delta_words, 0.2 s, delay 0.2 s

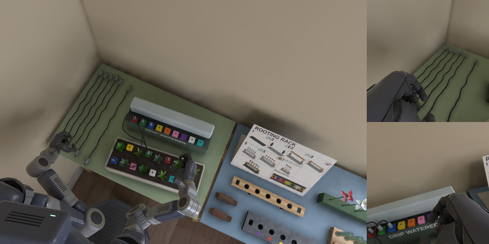R 67 1176 273, -56 63 54, 70 0 72, 13, tips 17 27 106, 17 67 108, 7 44 74, -10 41 66, -22 39 60. L -405 1284 374, 55 81 22, 48 -8 -88, 12, tips 17 -28 106, 17 -66 108, 6 -43 74, -10 -40 66, -21 -39 60. Base. Camera 1477, 8 93 36, 100 -8 0

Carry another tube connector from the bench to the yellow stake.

R right 0t500501500i500500500m500499499r500500500l500500500 L left 17 down 30 away 3 tipnear 11 ccw 7 tipleft 12 open 1t500500500i500500500m500500500r500500500l500499500
